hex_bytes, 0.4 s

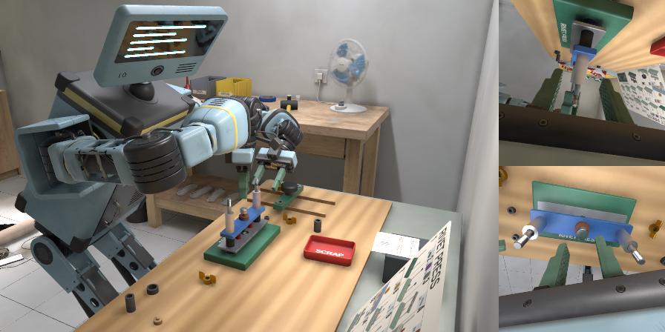R -16 417 986, 0 100 0, -8 0 -100, 37. L 42 449 1100, -38 51 -77, 89 -1 -45, 52. Base. Camera 1390, 0 33 94, 100 1 0

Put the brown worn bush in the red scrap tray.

8007FF86C800800800AA78067FB8858007F6802BD9800800800
